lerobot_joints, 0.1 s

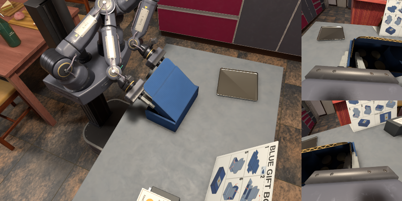R joints -78 92 -68 134 -2 -44 78, 487 -114 974, 89 -6 -45, -11 -99 -9, 2. L joints 5 50 25 138 -153 77 144, 468 107 984, 89 -2 -45, -1 -100 3, 22. Torso joints 584. Base. Camera 830 -576 1759, -37 48 -79, 86 50 -10
{"right_j1.pos": -78.2, "right_j2.pos": 92.1, "right_j3.pos": -67.6, "right_j4.pos": 134.0, "right_j5.pos": -2.2, "right_j6.pos": -43.6, "right_j7.pos": 77.7, "right_grip.pos": 2, "left_j1.pos": 5.0, "left_j2.pos": 50.0, "left_j3.pos": 24.8, "left_j4.pos": 138.4, "left_j5.pos": -153.5, "left_j6.pos": 77.2, "left_j7.pos": 143.6, "left_grip.pos": 20, "t1.pos": 584.0, "forward.pos": 0.0, "left.pos": 0.0, "turn_left.pos": 0.0}

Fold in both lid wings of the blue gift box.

{"right_j1.pos": -78.1, "right_j2.pos": 92.0, "right_j3.pos": -67.5, "right_j4.pos": 133.9, "right_j5.pos": -2.2, "right_j6.pos": -43.5, "right_j7.pos": 77.8, "right_grip.pos": 0, "left_j1.pos": 4.7, "left_j2.pos": 45.7, "left_j3.pos": 24.6, "left_j4.pos": 141.1, "left_j5.pos": -151.6, "left_j6.pos": 74.7, "left_j7.pos": 139.7, "left_grip.pos": 0, "t1.pos": 583.9, "forward.pos": 0.0, "left.pos": 0.0, "turn_left.pos": 0.0}
